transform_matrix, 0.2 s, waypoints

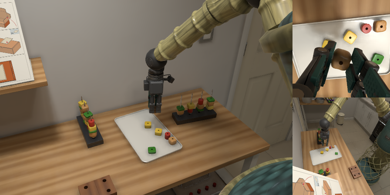R 813 -245 148, 1 0 -100, -91 42 0, 30. Base. Camera 30 260 814, 72 -42 -55, -50 -86 1
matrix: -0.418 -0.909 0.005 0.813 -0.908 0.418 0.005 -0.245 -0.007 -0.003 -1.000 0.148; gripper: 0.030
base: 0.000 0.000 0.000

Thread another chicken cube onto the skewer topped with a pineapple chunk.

matrix: -0.378 -0.926 0.005 0.812 -0.926 0.378 0.006 -0.294 -0.007 -0.002 -1.000 0.175; gripper: 0.028
